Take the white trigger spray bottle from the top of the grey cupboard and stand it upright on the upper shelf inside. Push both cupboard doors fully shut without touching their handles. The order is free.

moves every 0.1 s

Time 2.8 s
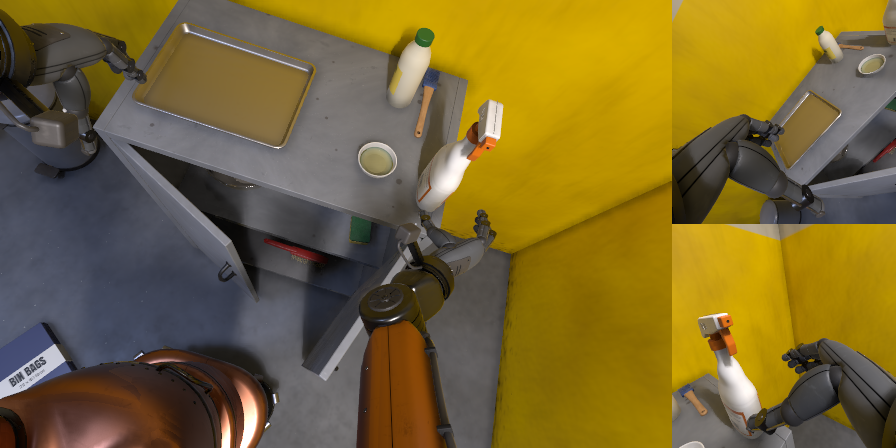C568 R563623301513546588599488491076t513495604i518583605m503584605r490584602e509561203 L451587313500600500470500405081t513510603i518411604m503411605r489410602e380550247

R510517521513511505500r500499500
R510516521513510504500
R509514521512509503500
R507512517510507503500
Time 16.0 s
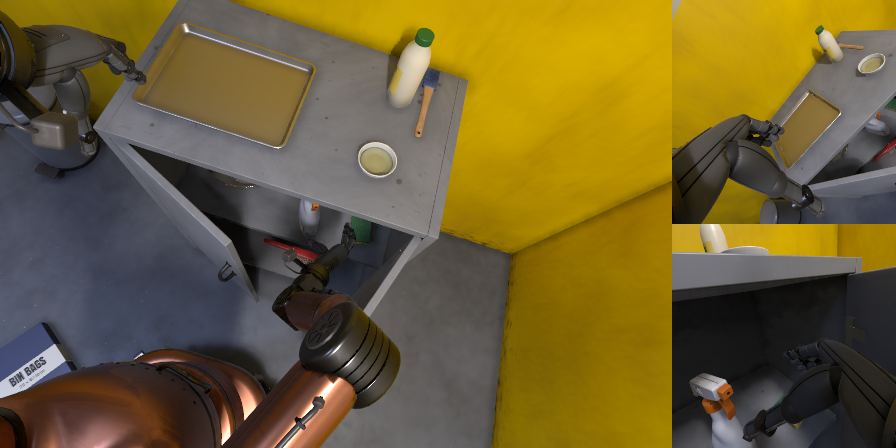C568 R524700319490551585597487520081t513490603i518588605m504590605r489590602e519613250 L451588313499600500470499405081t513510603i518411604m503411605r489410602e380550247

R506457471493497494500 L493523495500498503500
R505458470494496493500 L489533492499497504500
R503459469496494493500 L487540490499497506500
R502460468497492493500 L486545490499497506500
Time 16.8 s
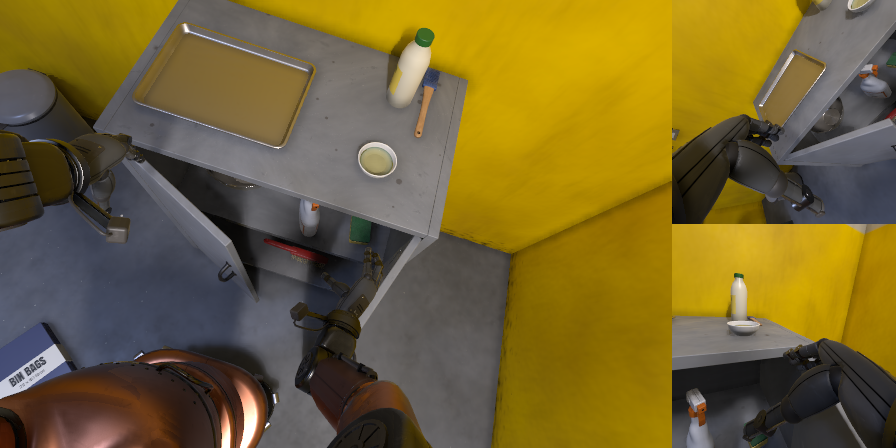C568 R531667290485561578585468542081t513490603i518588605m504590605r489590602e519577223 L441622306484599497479493403081t513510603i518411604m503411605r489410602e379550246

R527478465499491493500 L487548492500498505500
R530482464498493493500 L488548492499498505500
R530490462498493493500 L488548492499498505500
R529500460497492493500 L489549493499498504500
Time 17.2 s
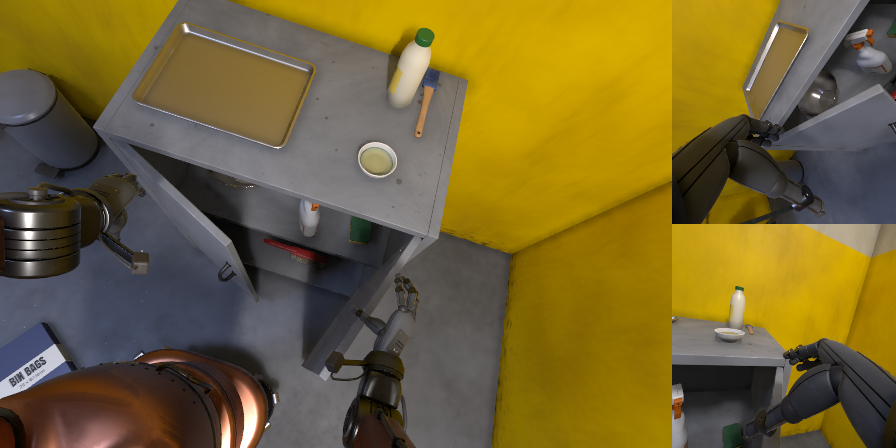C568 R543659273483565574575460552081t513490603i518588605m504590605r489590602e519570208 L435644302476597496483491402081t513510603i518411604m503411605r489410602e386552250

R525513460496492493500 L490549493499498504500
R519524463496491494500 L491549494500499504500
R512533468497489495500e523529502 L492549495500499503500
R505540472497488496500 L493549496499499502500
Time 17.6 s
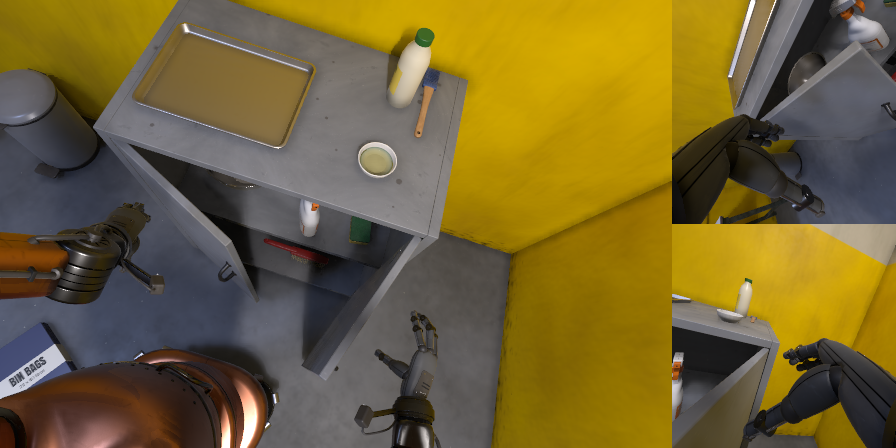C568 R552669257480571567563456565081t513490603i518588605m504590605r489590602e526578205 L431665300471595495485490402081t513510603i518411604m503411605r489410602e398557257

R496544478496488497500 L495550499500500502500
R489543483496488497500 L498549501
R481535492497490498500 L507540506500501500500
R475525500498493499500 L514530511500501499500
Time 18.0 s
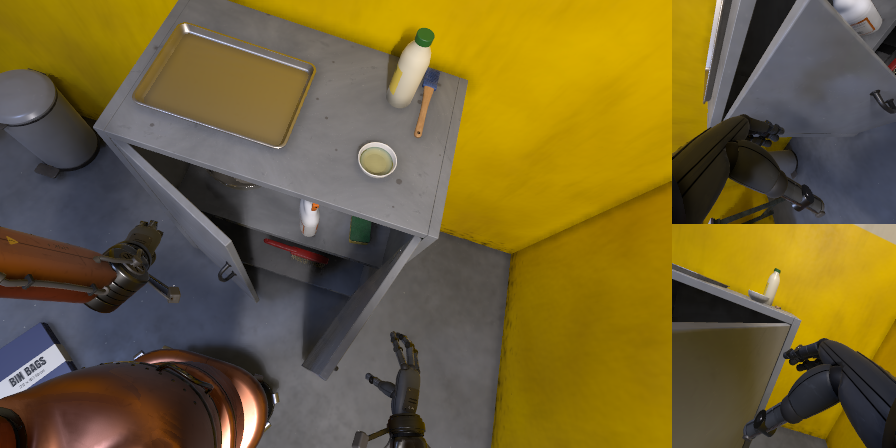C568 R547688249472575559549458577081t513490603i518588605m504590605r489590602e535592207 L431686301469595495485489402081t513510603i518411604m503411605r489410602e413569266

R477513504500496499500 L514516511501501498500
R484504505500498500500 L511505508502501498500
R492500503500499500500 L507500504
hold
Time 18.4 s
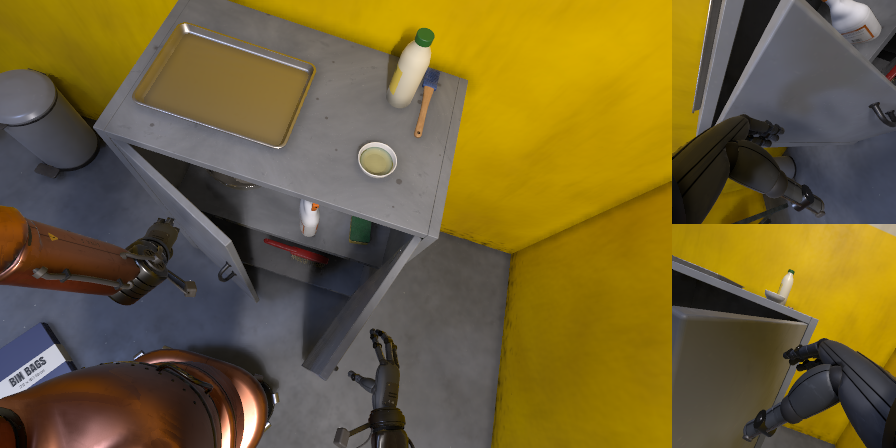C568 R540691251470576558545458579081t513490603i518588605m504590605r489590602e535595209 L436690304470595497483491402081t513510603i518411604m503411605r489410602e417574269

hold
hold
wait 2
R495500503500499500500
R489500506
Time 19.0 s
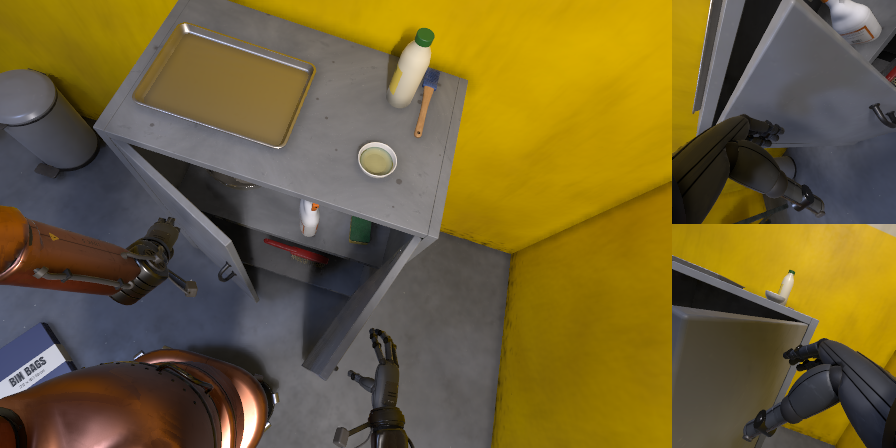C568 R539691252469576558544458579081t513490603i518588605m504590605r489590602e535595209 L436690305470595497483491402081t513510603i518411604m503411605r489410602e417574269

R486500508501499500500
R484499510501498500500
R481500513501497500500
R479500517501497500500
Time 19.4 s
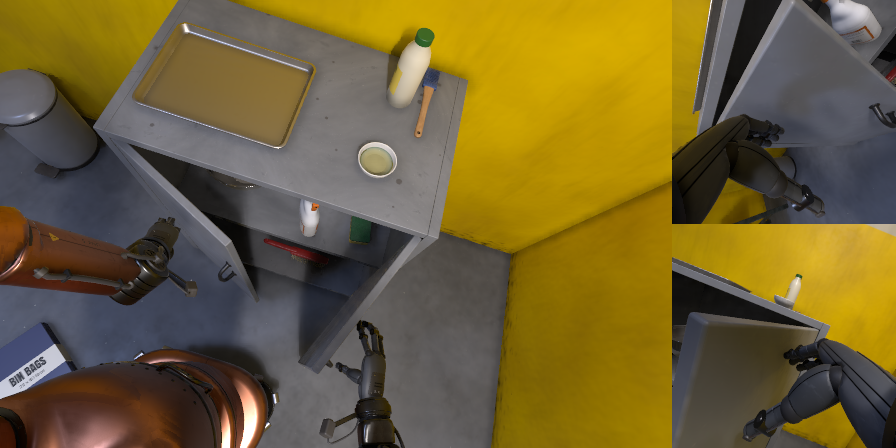C568 R532691256468575558542457580081t513490603i517588604m504590605r489590602e535595212 L436690304470595497483491402081t513510603i518411604m503411605r489410602e417574269

R477500521501497500500i501501500
R475500526502497500500 L500499500
R476500529502496500500 L504500503
R479501531501496500500i501501500 L508500506501501499500
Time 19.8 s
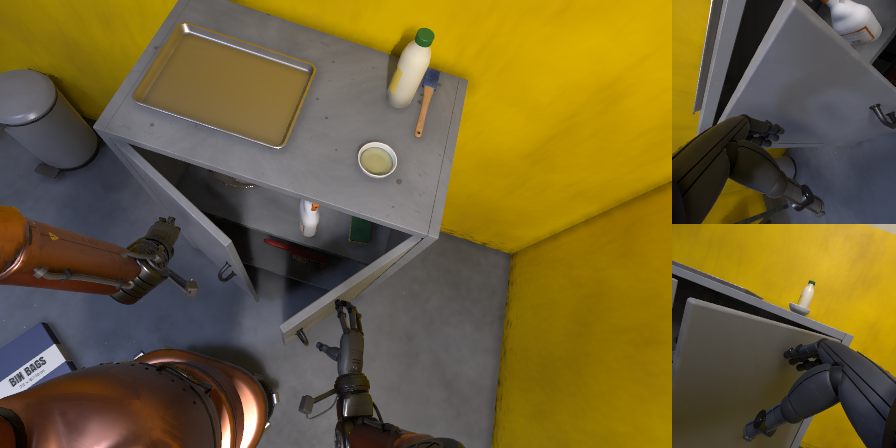C568 R522692267465574558538455581081t513489603i518589604m504590605r489590602e534596218 L437690305471596497483492402081t513510603i518411604m503411605r489410602e417574269

R482501533501497500500 L510501508502501499500
R485500534501497500500e492503522 L511500510502501499500
R488500535502496499500 L513500513502501498500
R490500537502496499500 L514501516503501498500
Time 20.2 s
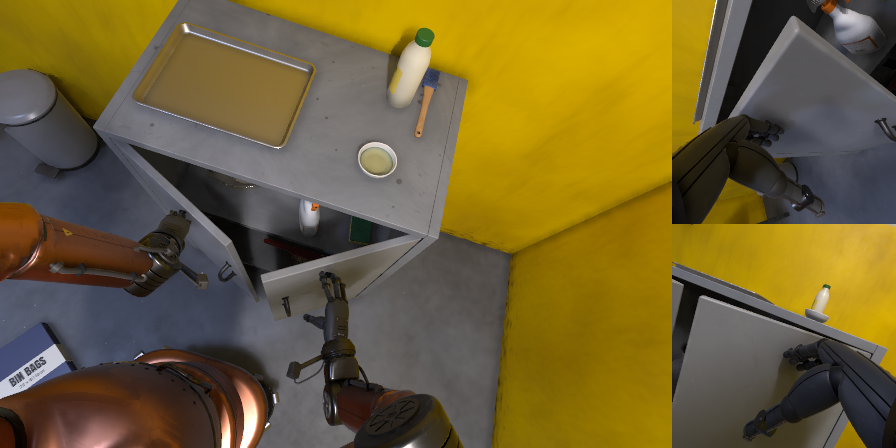C568 R515692282462572557534453582081t513489603i518589604m504590605r489590602e531598227 L442690310472596500482495402081t513510603i518411604m503411605r489410602e419576270

R494501537501497500500i499500500 L517501520503501498500
R497500537501497500500 L518501523503502498500
R500500535501497499500 L516501523504502498500
R501500531501497500500i500501500 L512502522504501498500
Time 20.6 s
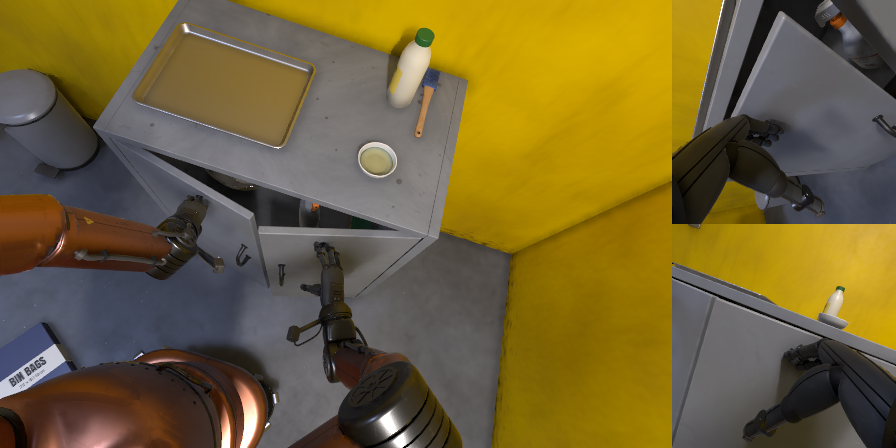C568 R513692299459572557529452582081t513489603i517589604m504589605r489590602e528600234 L449691319475597505479500402081t513510603i518411604m503411605r489410602e421580272

R503500526501498500500 L510501520503501498500
R504500522501498500500 L508501517502501498500
R504500518501498499500 L506500514502501498500
R503500513501499499500 L504500510
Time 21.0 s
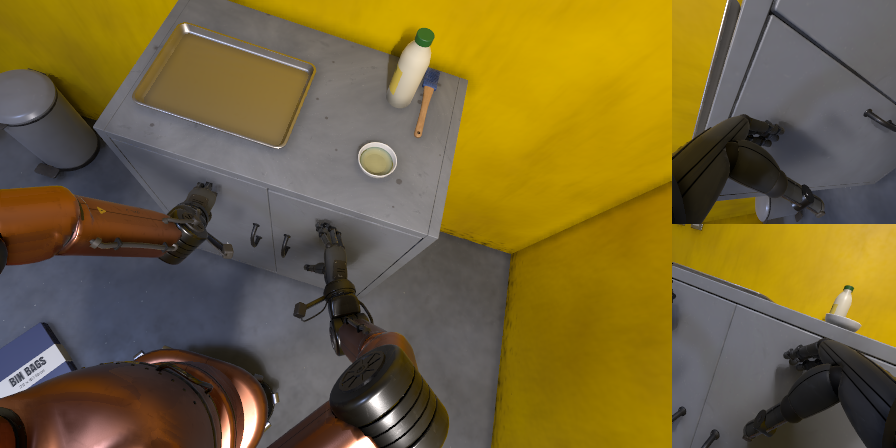C568 R515692309457571556526450583081t513489603i517588604m504589605r489590602e526603238 L453692327478597509478504403081t513510603i518411604m503411605r489410602e422584274

R502500506 L502500505
hold
R500499500500500500500
R500499500
R500499499
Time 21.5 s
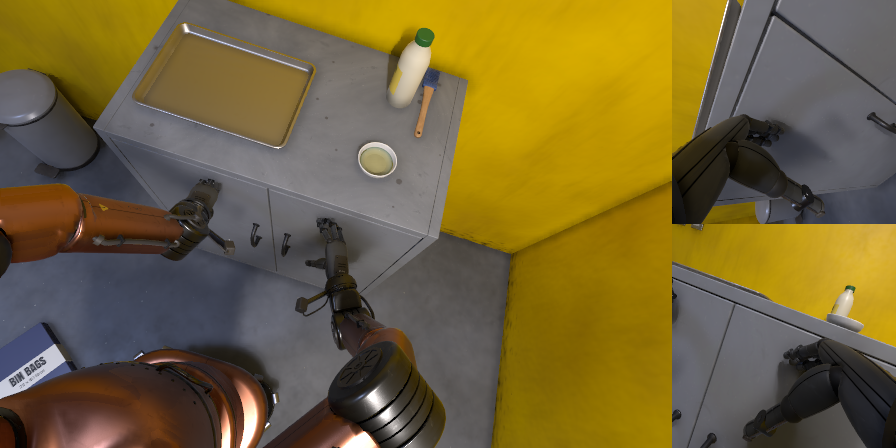C568 R515692311457571556526450583081t513489603i517588605m504589605r489590602e526603238 L454692329478597509478505403081t513510603i518411604m503411605r489410602e422585275

R499498494 L499498495
R498496488 L499495488
R497492477 L499492476
R495490468 L498489467
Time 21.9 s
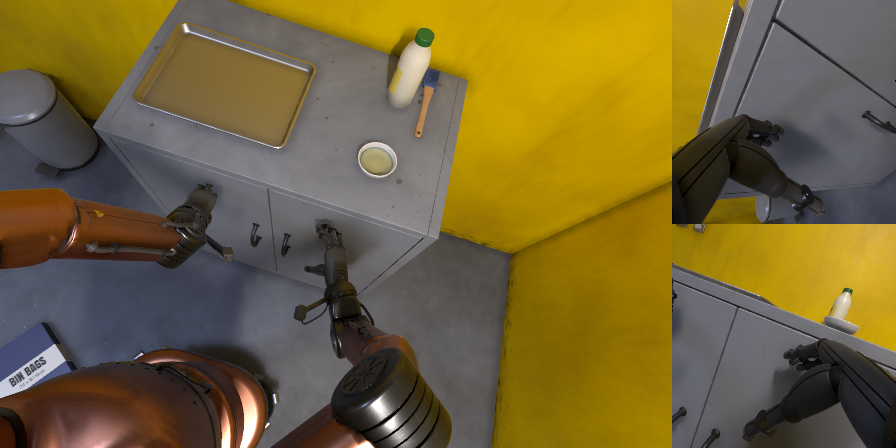C568 R514691305458571556526450583081t513489603i517588605m504589605r489590602e527601236 L453690323478597509478505403081t513510603i518411604m503411605r489410602e422581273

R494488464 L498487463
R494488466 L498488465
R496491475 L498492473
R497495484 L499495484500500500500
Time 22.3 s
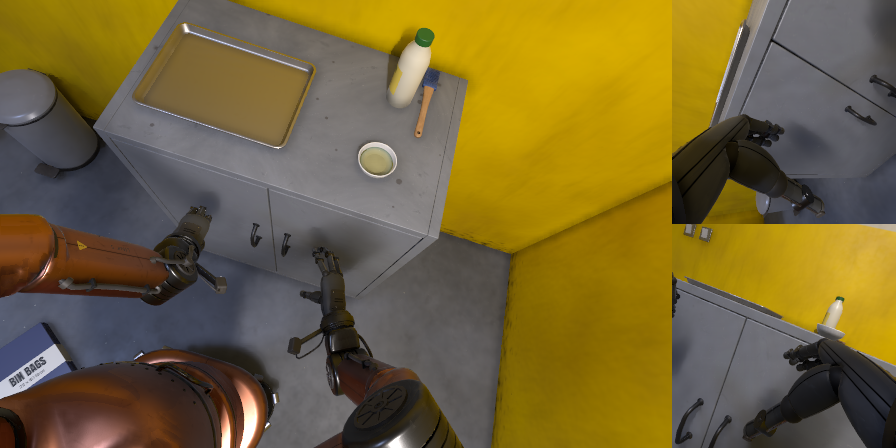C568 R512686291458571557526450582081t513489603i517588605m504589605r489590602e528594229 L452685309479597510478505403081t513510603i518411604m503411605r489410602e421575266

R498498493 L499498493
hold
hold
hold
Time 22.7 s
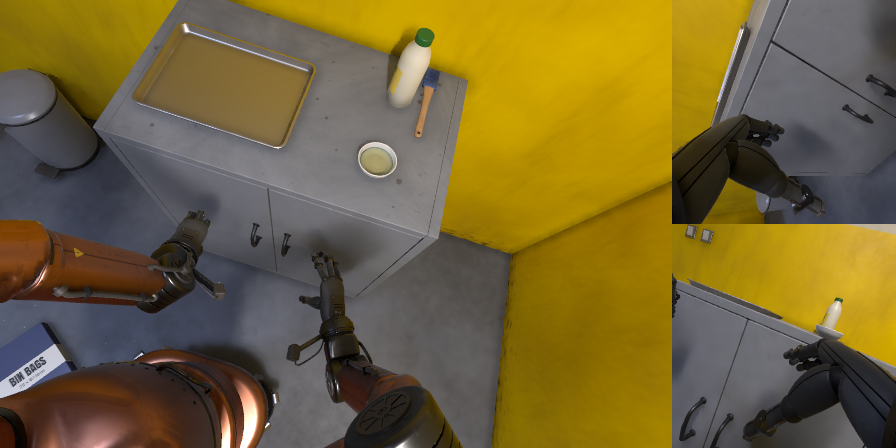C568 R512686289458571556526450583081t513489603i517588605m504589605r489590602e528594228 L452685307479597510478505403081t513510603i518411604m503411605r489410602e421574266

hold
hold
hold
hold
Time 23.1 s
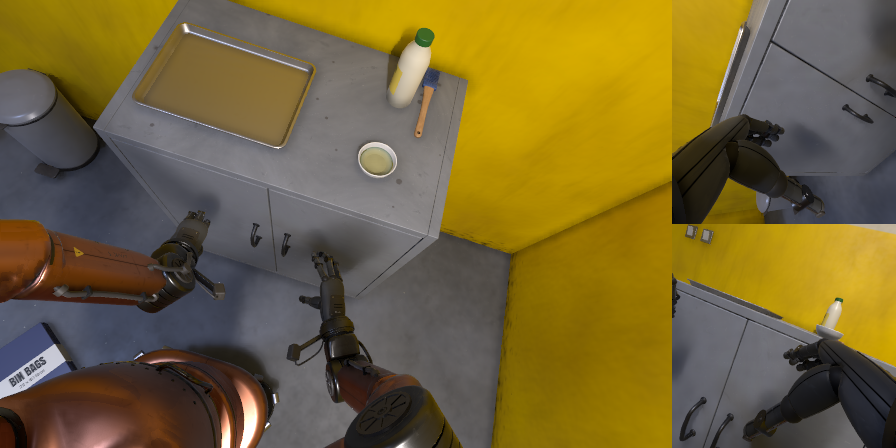C568 R512686289458571556526450583081t513489603i517588605m504589605r489590602e528594228 L452685307479597510478505403081t513510603i518411604m503411605r489410602e421574266

hold
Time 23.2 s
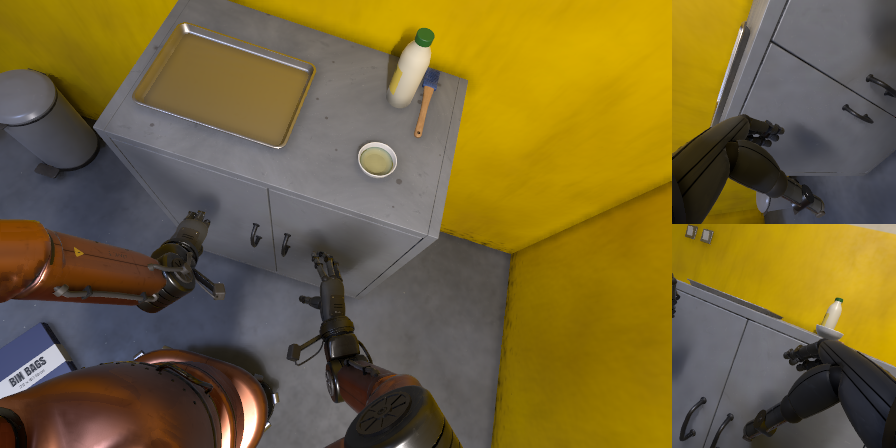C568 R512686289458571556526450583081t513489603i517588605m504589605r489590602e528594228 L452685307478597510478505403081t513510603i518411604m503411605r489410602e421574266

L500499500
done
